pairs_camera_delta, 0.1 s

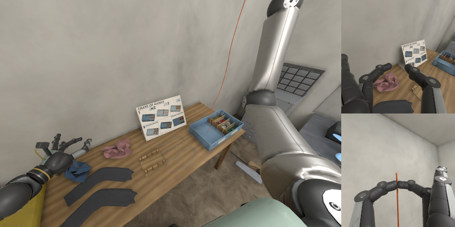R 324 -591 384, 8 -92 38, 100 6 -6, 0, tips 0 -10 129, 23 88 140, 0 4 130, -23 86 142. L -389 123 505, 17 -46 87, 99 11 -13, 28, tips 0 24 145, 23 -103 129, 0 -22 147, -23 -102 129. Base. Camera 817, 0 -77 -64

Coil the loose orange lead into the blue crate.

R: position x=+12 y=+28 z=+37 thumb thumb_x=+0 thumb_y=+3 thumb_z=-2 index index_x=+0 index_y=+4 index_z=-2 middle middle_x=+0 middle_y=-4 middle_z=-3 ring ring_x=+0 ring_y=+5 ring_z=-3 | L: position x=+0 y=+0 z=+1 rotation rx=+0.0 ry=+0.0 rz=+0.0 thumb thumb_x=+0 thumb_y=+0 thumb_z=+0 index index_x=+0 index_y=+0 index_z=+0 middle middle_x=+0 middle_y=+0 middle_z=+0 ring ring_x=+0 ring_y=+0 ring_z=+0 | base forward=+0 left=+0 turn_left=+0.0
